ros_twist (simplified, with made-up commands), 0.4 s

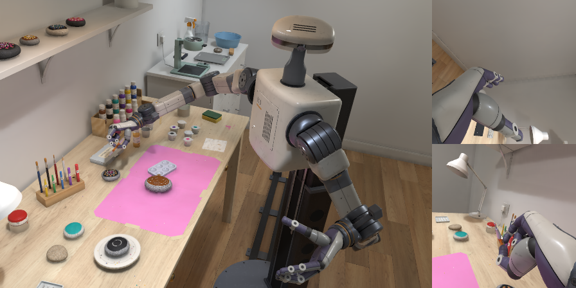R 579 -356 168, 40 59 -70, 82 9 56, 0, tips 17 35 106, 19 54 108, 7 44 68, -9 41 60, -21 40 55. L 313 503 402, 91 -37 17, -41 -81 42, 96, tips 15 12 123, 21 -106 124, 4 -106 125, -13 -107 122, -28 -104 102. Base. Camera 717 1039 1030, -32 -80 -51, -94 33 8

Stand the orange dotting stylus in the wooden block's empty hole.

right_twist: {linear: {x: 0.072, y: -0.019, z: -0.005}, angular: {x: 0.30, y: 0.34, z: -0.55}}
right_gripper: {position: 0.000}
right_thumb: {thumb_x: 0.000, thumb_y: 0.000, thumb_z: 0.000}
right_index: {index_x: 0.000, index_y: 0.000, index_z: 0.000}
right_middle: {middle_x: 0.000, middle_y: 0.000, middle_z: 0.000}
right_ring: {ring_x: 0.000, ring_y: 0.000, ring_z: 0.000}
right_little: {little_x: 0.000, little_y: 0.000, little_z: 0.000}
left_twist: {linear: {x: 0.000, y: 0.000, z: 0.000}, angular: {x: 0.00, y: 0.00, z: 0.00}}
left_gripper: {position: 0.096}
left_thumb: {thumb_x: 0.000, thumb_y: 0.000, thumb_z: 0.000}
left_index: {index_x: 0.000, index_y: 0.000, index_z: 0.000}
left_middle: {middle_x: 0.000, middle_y: 0.000, middle_z: 0.000}
left_ring: {ring_x: 0.000, ring_y: 0.000, ring_z: 0.000}
left_little: {little_x: 0.000, little_y: 0.000, little_z: 0.000}
cmd_vel: {linear: {x: 0.000, y: 0.000}, angular: {z: 0.000}}
